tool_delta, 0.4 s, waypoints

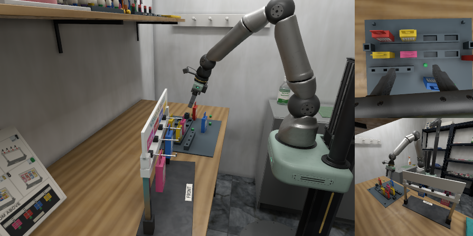R 78 380 1135, -31 95 11, 21 -5 98, 72. Base. Camera 573, 0 38 92, 100 -1 0

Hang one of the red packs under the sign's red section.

R474640531501503508500 B500500500
